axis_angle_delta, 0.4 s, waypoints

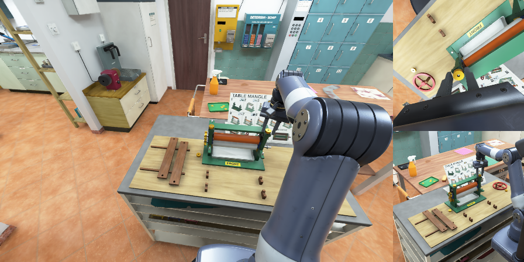R 564 -84 228, 0 0 -100, 34 94 0, 31. Base. Camera 25 165 662, 75 10 -66, 14 -99 0

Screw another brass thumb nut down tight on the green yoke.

position: 0.0 0.0 0.0; rotation: 0.00 0.00 1.00 51.7
base: 0.0 0.0 0.0
